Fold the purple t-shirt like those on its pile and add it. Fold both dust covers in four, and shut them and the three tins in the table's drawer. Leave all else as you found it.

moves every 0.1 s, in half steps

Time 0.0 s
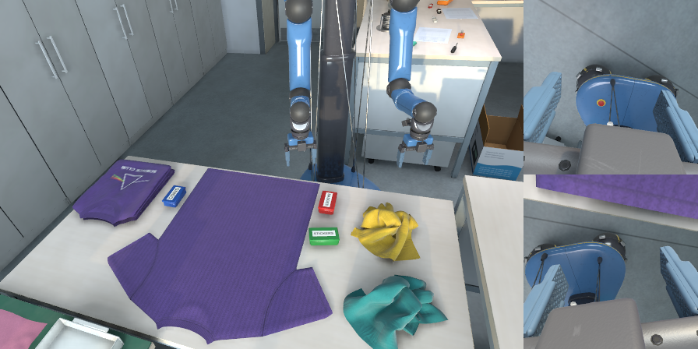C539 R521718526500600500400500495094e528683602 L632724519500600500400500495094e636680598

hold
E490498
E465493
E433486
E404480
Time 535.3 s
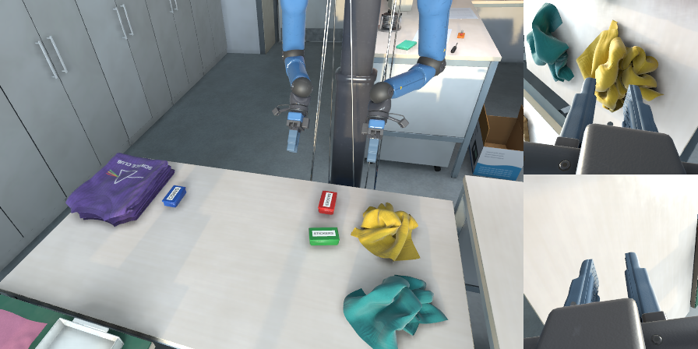C539 R511685501478574437475433430029e523640618 L576685478478574437525567570030e650641567

hold
hold
R506500494502500499503 L505502496503494501503
R510502488506500498505 L506502494505490502504
R513502483506500498500 L505502492508486504500
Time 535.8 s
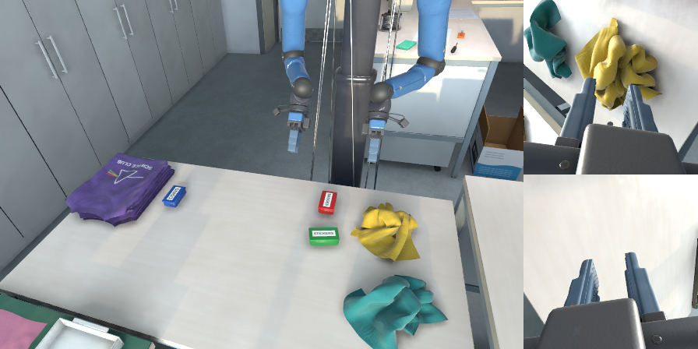C539 R512685500478576438475435429029e522641616 L577685477480575437521566572030e649642566

R514502480506500498508 L505502492508484504507
R516504479508500497500 L509502490508482504500
R517502477509500497503 L511502490508482505504
R521502475509500497500 L511502490509480507500
R523502475509500497504 L510502488511478507504
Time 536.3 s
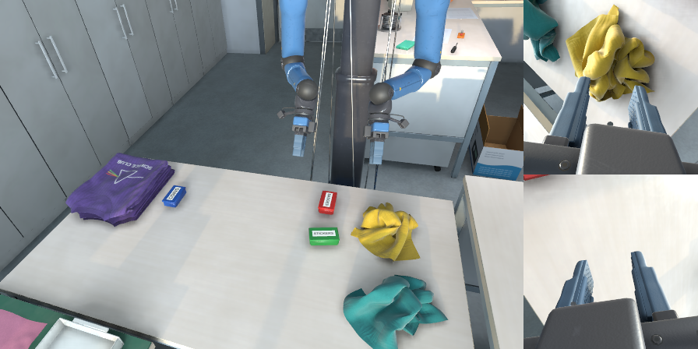C539 R517686494480580444473441424040e521644606 L579686475487579441504560580041e645643565

R522504473509500497500 L510504488511478507500
R521504471511500496504 L510504488511476507504
R523504470511498496500 L512504487513474506500
R525504470511498496505 L512504487513474506504
R525504470513500495500 L512504487513474506500
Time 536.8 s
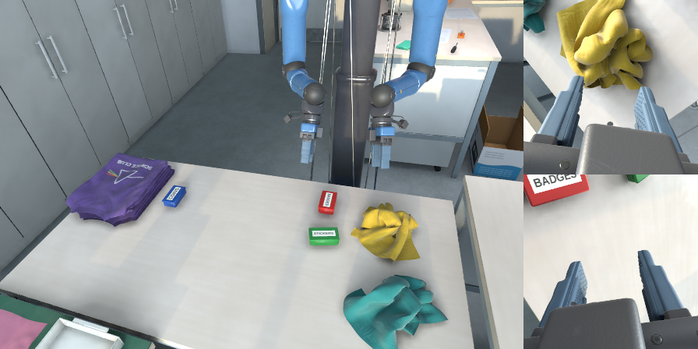C539 R523687485483586453472450418053e522647592 L582687471494585448481550584053e639645561

R525502470513500495504 L514504486513472506505
R526502467511500496500 L514502486513472508500
R526504467511500496505 L512504487513472508504
R526504467513500495500 L512504487513472508500
R526504467513500495504 L512504487513472508505
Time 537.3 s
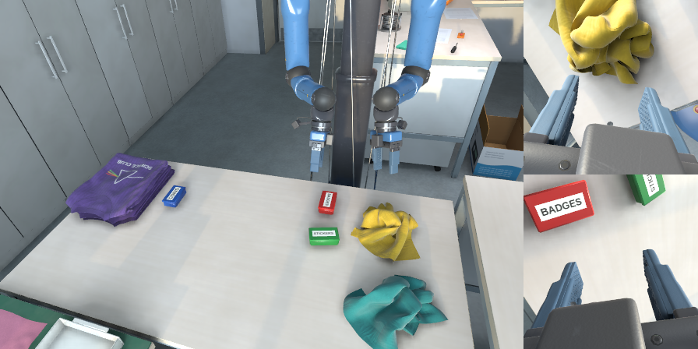C539 R531689476487592464470461413062e525647575 L586688467500591459455537581062e632647556

R526504467511500496500 L512504487513472508500
R527502469511500496505 L512504485513472506504
R527502469511500496500 L510502488513472506500
R526504467513500495504 L510502488513474508504
R525502468512500493500 L510504488513474508500
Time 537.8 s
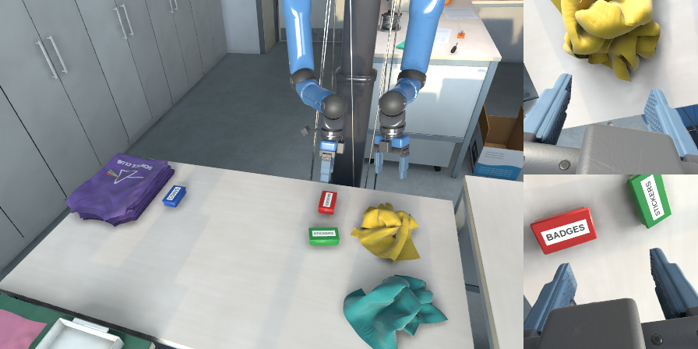C539 R537690468490596473468472410075e528645559 L589689464503595470435525571075e627648549

R525502470511500494504 L510504488513474506504
R524502472509500497500 L510502488513474506500
R522502473509500497503 L510502488511476507503
R522502473509500497500 L509502490511478507500
R523502475509500497503 L507502491510478505503
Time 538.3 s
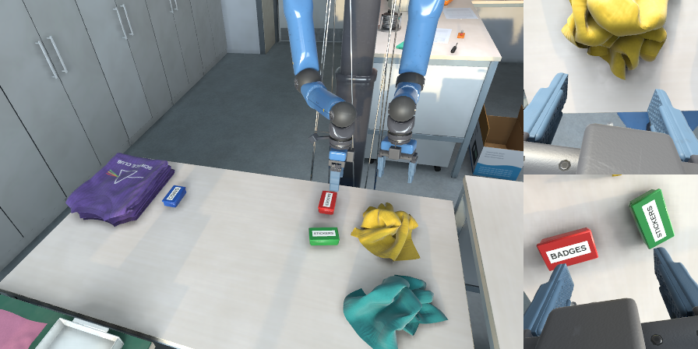C539 R545691459494599485467484407082e531640546 L592690460502599484416511554082e623648542

R521500475509500497500 L507502491510480505500
R517500477509498497500 L507500491508480505503
R516502479508498497500 L506502494508482505500
R515502482506500498504 L506502494508484504500
R515500484506500498500 L504500494506486504500
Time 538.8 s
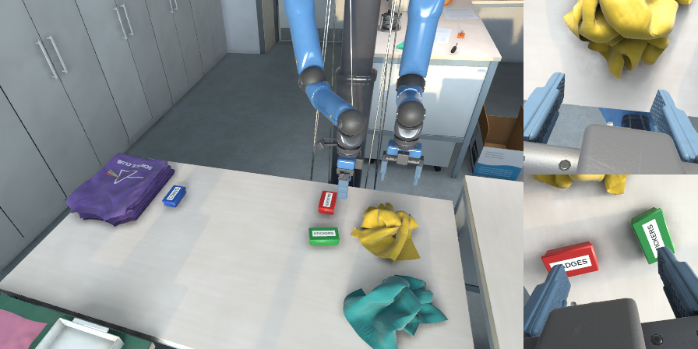C539 R550691453497600493467492406089e534634535 L594691458500600492408503538088e622647536

R512498487506500498500 L504500494506488504500
R506498494
L500500500500498500503
L499500503500500500500
hold
